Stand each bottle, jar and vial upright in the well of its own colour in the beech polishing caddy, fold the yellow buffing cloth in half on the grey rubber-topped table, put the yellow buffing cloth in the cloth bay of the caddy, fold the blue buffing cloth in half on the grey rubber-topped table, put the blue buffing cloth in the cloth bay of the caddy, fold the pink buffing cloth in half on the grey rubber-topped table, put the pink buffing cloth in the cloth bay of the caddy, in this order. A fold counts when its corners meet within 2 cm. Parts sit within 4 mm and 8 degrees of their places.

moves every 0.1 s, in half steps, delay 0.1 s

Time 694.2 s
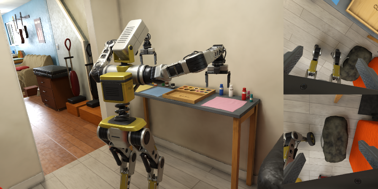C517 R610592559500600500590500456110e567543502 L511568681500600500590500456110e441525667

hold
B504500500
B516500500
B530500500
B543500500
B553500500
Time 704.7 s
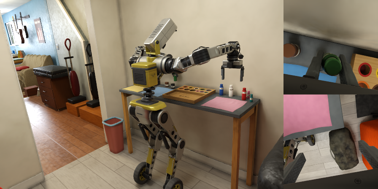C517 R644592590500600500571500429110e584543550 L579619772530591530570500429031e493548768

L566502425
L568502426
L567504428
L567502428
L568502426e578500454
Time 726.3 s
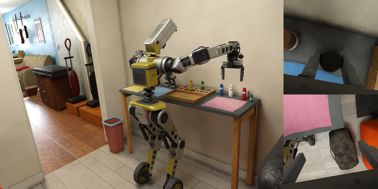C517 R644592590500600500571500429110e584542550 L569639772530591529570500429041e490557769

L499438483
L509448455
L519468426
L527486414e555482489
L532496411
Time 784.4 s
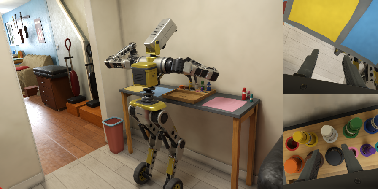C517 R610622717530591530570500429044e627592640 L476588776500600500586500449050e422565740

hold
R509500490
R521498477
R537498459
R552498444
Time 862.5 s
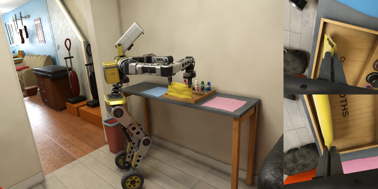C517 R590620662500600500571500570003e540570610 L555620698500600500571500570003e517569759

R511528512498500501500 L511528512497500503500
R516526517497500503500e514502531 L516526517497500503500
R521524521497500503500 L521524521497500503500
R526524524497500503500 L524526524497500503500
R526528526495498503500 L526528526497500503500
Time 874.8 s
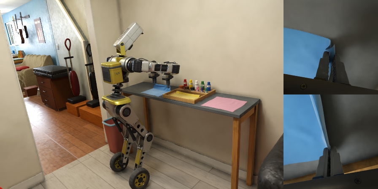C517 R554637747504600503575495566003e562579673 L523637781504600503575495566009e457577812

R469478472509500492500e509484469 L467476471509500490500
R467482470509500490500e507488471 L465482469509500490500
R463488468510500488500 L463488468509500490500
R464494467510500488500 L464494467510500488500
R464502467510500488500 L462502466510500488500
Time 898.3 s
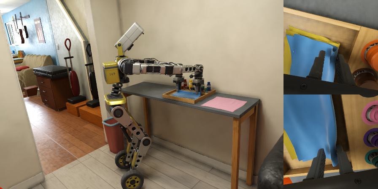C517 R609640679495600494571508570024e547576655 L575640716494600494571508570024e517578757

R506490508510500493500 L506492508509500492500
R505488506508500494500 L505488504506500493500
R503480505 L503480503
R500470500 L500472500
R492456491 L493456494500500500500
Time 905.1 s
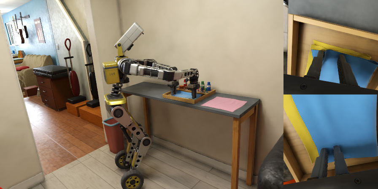C517 R599645669500600500571500570014e544581623 L561645704497600497571505570029e516581760

hold
L502500501504500495500
L502500501506500493490
L502500501504500495490
L499500498501500498490
L499500498500500500492
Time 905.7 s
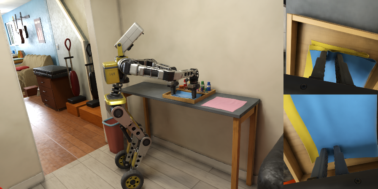C517 R599645669500600500571500570014e544581623 L561645705500600500571500570018e516580760

L497500497500500500492
L497500497500500500496
L499500498
L497500495500500500495
L497500495
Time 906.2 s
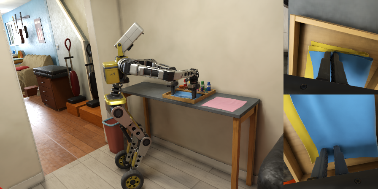C517 R599645669500600500571500570014e544581623 L560644704501600500571500570003e516580760

hold
hold
hold
L499500498502500499500
L499498498505500497500
L499496498505500497500
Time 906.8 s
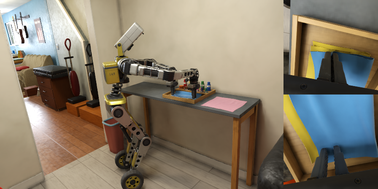C517 R599645669500600500571500570014e544581623 L560644703501600501571498570003e516580760

L499496496506500495500
L497496495506500495500
L497496497506500495500
L499496498504500495500
L499498496504500495500
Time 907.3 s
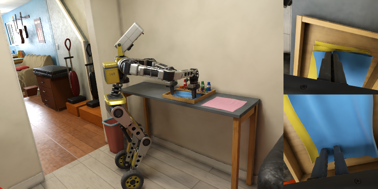C517 R599645669500600500571500570014e544581623 L559643702506600506571492570003e517579759

L499500496506500495500
L497500495506500495500
L497500495506500495500
L497500495506500493500
L497500495506500493500
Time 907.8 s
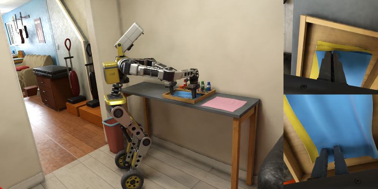C517 R599645669500600500571500570014e544581623 L558643701511599510570485569002e517578757

L497502495506500495500
L497502495506500495500
L499500496506500495500
L499500496506500495500
L497502495506500495500
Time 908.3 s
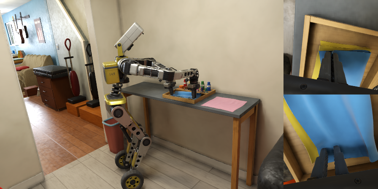C517 R599645669500600500571500570014e544581623 L557643700516597516569478569002e517577755

hold
hold
hold
hold
L499500498497500503511
L497500495494500507521
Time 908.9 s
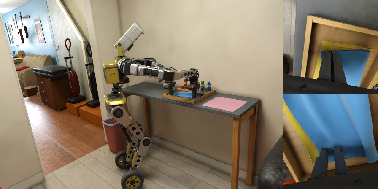C517 R599645669500600500571500570014e544581623 L557643699517597517569476568002e517577754

L493498494494500507500
L492492491494500507525
L494484492491500508500
L497480495491500508500
L499480498493500508500
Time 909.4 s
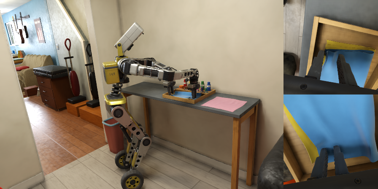C517 R599645669500600500571500570014e544581623 L555640697510599510570486570027e517577755

L500482500494500507496
L506482508492500506500
L513482514491500508494
L521490521493500508500
L524500526494500507496
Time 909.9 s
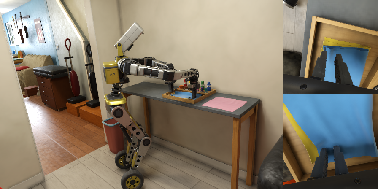C517 R599645669500600500571500570014e544581623 L557635699503600503571496570018e517575758

L520504525494500505500
L516504517
hold
L503502503
hold
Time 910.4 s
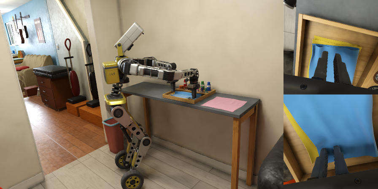C517 R599645669500600500571500570014e544581623 L561636704500600500571500570014e517576761

hold
L496504493499500502496
L489508486499500502493
L484512483
L482514482500500500495
L482518482
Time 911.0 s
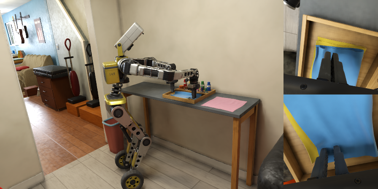C517 R599645669500600500571500570014e544581623 L559637702500600500571500570003e517577760

L484520483
L487524486
L491524489
L495518494
L499512498
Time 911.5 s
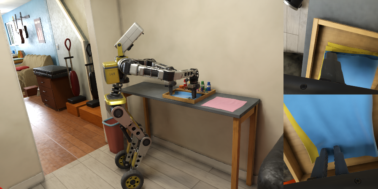C517 R599645669500600500571500570014e544581623 L555643698500600500571500570000e516580758

L500510500
L500508500
hold
hold
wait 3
R501494498 L502492501
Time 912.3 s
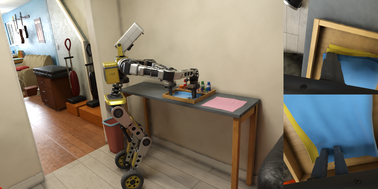C517 R599645669500600500571500570014e544581623 L554645697500600500571500570000e516581758

R501482498500500500503 L502478501500500500510
R501468498500500500503 L504462501500500500508
R496456499500500500508e504474493 L509452505500500500521
R492452498 L518454511
R488454497500502500505 L525460516500500500515
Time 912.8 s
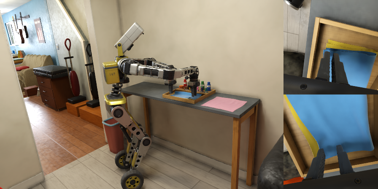C517 R599638668500600500571500570025e544578622 L555637698500600500571500570015e517577759

R488464499 L523470513
R492476498 L518478509
R496488499 L509488505
R498496499
hold
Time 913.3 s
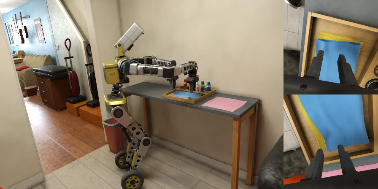C517 R597630668501600500572499570030e543574619 L560630701500600500571500570030e517573759

hold
R498490501500500500503 L501490504500500500503
R495476503500500500508 L502476509500500500507
R493456504 L504456516
R490442507500502500505 L505442524502504501506
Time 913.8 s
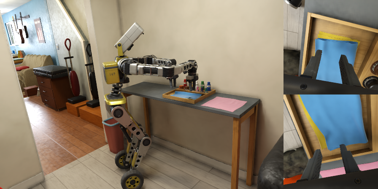C517 R596626668500600500572500570038e543573618 L561626702500600500571500570037e517572760

R486436513500512500500 L511438541500514500500
R482440518499524502504 L515442554500522500503
R482454520499530502500 L516454561500528500500
R484466518500530500500 L516466559500530500503
R487474517500528500500 L515474554500528500500
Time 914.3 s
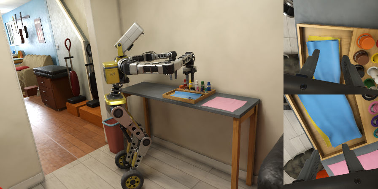C517 R591611672500600500583500555047e544568619 L564611715500600500583500556049e516564768

R489478516500524500503 L514476546500524500500
R493484510500516500500e503488505 L509484532502518501500
R496490505500510500500e501488502 L506490521502510501500e495500509
R498496501 L503496511500504500500
hold
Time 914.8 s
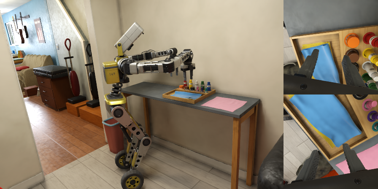C517 R589606675501600500592500540050e545565620 L567606725500600500591500541049e515561773

hold
hold
hold
B500500496
B500500489
B500500481
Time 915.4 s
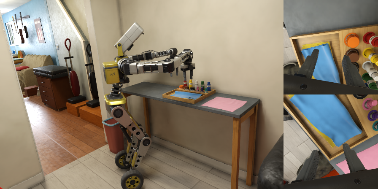C517 R589606674500600500592500540050e544565620 L567606724500600500592500540049e515562773

B500500474
L501500498 B500500467
R501500498 B500500459
B500500452
B500500447
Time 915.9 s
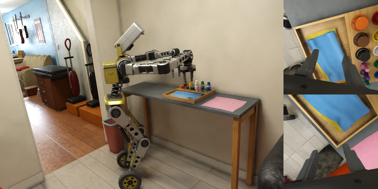C517 R585606656500600500596500528050e535565609 L570606708500600500596500528049e523562765

L501498498 B500500442
R498500499 B500500436
L499500498500502500500 B500500431
B500500427
R500500500 B500500425
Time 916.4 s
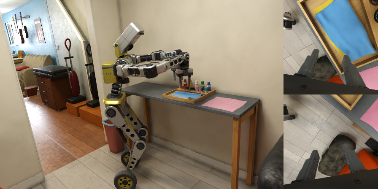C517 R572606623500600500600500504050e513565591 L570606678500600500600500503049e538561745

B500500422
B500500420
B500500419
B500500419
B500500419
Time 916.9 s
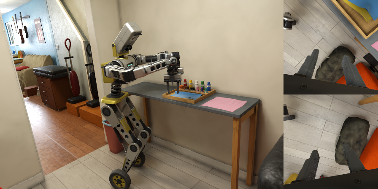C517 R544606589500600500596500473050e478565576 L559606641500600500596500473049e549561715

B500500421
B500500423
B500500425
B500500428
B500500433
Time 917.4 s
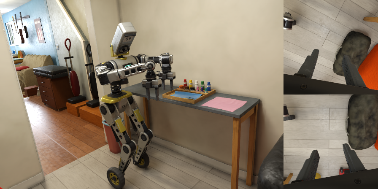C517 R508606564500600500584499446050e441565572 L538606610500600500584500445049e550561683

B500500437
L502500501 B500500442
B500500448
B500500455
R502500501 B500500462
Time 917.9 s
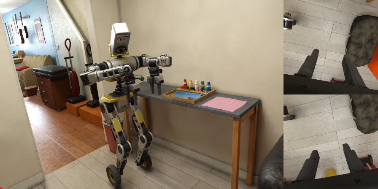C517 R478606554500600500570499428050e412565576 L517606592500600500569500428049e545561659

L502500501 B500500468
R502500501 B500500475
B500500483
R502500501 L501500502500498500500 B500500491
B502500497
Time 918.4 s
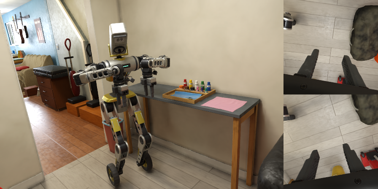C517 R464606552500600500562500422050e400565581 L506606585500600500562500421049e540561649

B508500500
B516500501
B526500500
B535500500
B543500500
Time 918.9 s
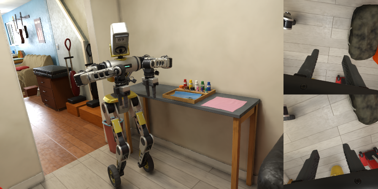C517 R468606544500600499562499422050e403565575 L511606578500600500562500422049e544561643

B549500499
B555500499
B560500500
B564500500
B566500500
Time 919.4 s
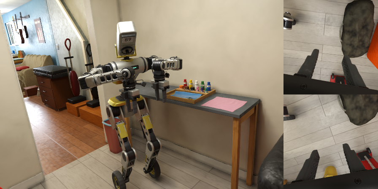C517 R483606518500600500562499422050e417565551 L526606552500600500562500422049e558561618

B567500500
B567500499
B566500499
B563500500
B559500500
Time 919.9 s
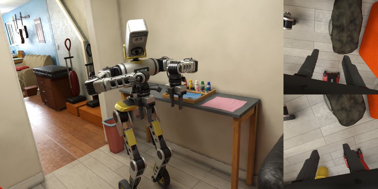C517 R502606486500600500562500421050e435565519 L545606520500600500562500422049e577561586

B554500500
B548500500
B540500500
B532500499
R499498502 B524500499
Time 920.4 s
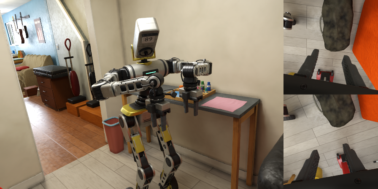C517 R515606463500600500562500421050e450565494 L558606497500600500562500422049e591561561

B516500500
hold
hold
R499498502500500500500 B500500502
R500500500 B501500504
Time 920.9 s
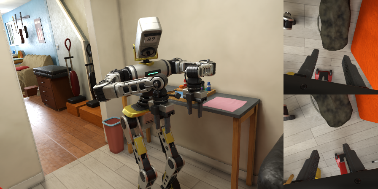C517 R518606458500600500562500421050e454565488 L561606492500600500562500422049e595561555

B502500506
B502500507
B502500508
B502500510
B502500512
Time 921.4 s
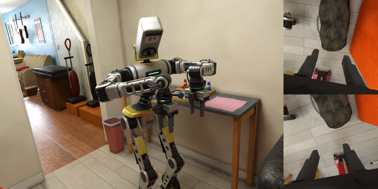C517 R522606458500600500564500423050e457565486 L564606493500600500564500423049e596561556

B502500513
B502500513
B503500514
B503500515
B503500516
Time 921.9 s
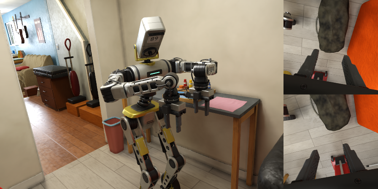C517 R530606458500600500568500427050e463565483 L570606495500600500568500427049e599561560

B503500517
B503500517
B503500517
B503500517
B503500517
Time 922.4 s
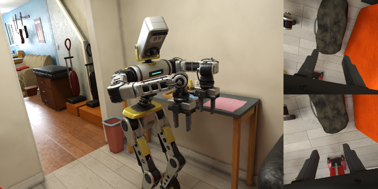C517 R541606459500600500572500431050e472565479 L578606498500600500573500431049e602561565

B503500517
B502500516
B502500516
B503500515
B503500514
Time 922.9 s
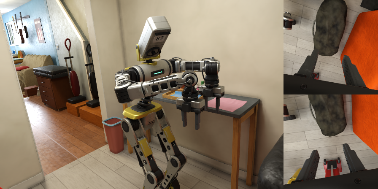C517 R550606460500600500577500436050e480565476 L585606502500600500577500436049e605561570

B502500513
B502500512
B502500511
B502500510
B501500508
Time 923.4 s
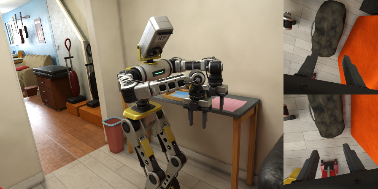C517 R558606462500600500580500440050e487565474 L590606505500600500580500440049e607561574

B501500506
B501500505
B501500504
hold
hold
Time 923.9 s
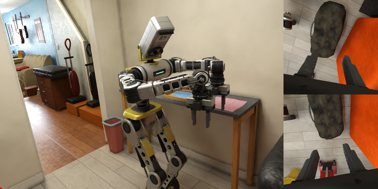C517 R561606462500600500581500441050e491565473 L593606507500600500581500442049e608561576

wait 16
B500500501
B500500506
B500500512
B500500518
B500500524
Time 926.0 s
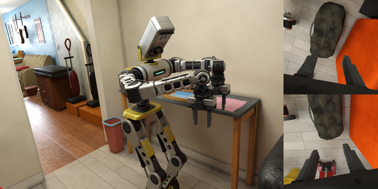C517 R563606463500600500582500443050e493565473 L594606508500600500582500443049e609561578

R502500501 B500500530
L502500501 B500500536
B500500541
B500500546
L499500502 B500500551
